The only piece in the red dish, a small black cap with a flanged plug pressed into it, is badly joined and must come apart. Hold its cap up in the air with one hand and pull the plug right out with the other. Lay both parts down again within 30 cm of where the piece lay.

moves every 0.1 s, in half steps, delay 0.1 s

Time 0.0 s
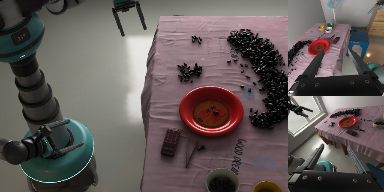C550 R424815480561547564552538423080e329791475 L471808593529548417405505469080e391800633

hold
R500504500 L500504500
R500512500e500512500 L500512500e500512500
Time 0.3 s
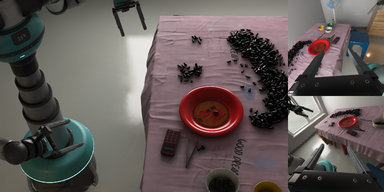C550 R424815480561547564552538423080e329791475 L471808593529548417405505469080e391800633

R500522500e500524500 L500522500e500524500
R500534500e500536500 L500534500e500536500
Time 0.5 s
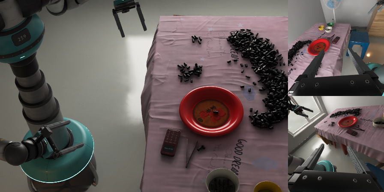C550 R424817480561547564552538423080e329792475 L471810593529548417405505469080e391800633

R500542500e500542500 L500542500e500542500
R500552500e501546501 L500552500e499546499
